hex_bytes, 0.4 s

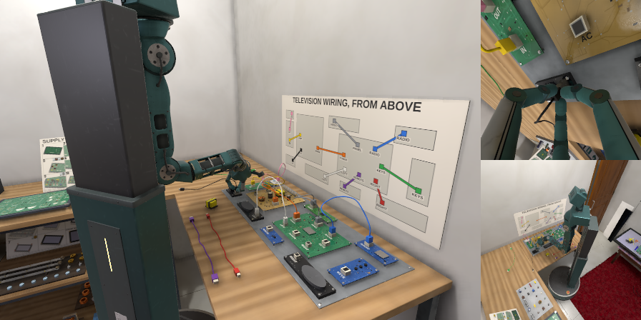R -36 455 1085, -16 88 45, -64 25 -72, 11, tips 0 -15 151, 7 4 149, -15 9 152. Base. Camera 1294, -1 28 96, 100 5 0

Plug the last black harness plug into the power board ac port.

7B27D663D7FA807803DF58007E481385482A81F7FC80380C800800800
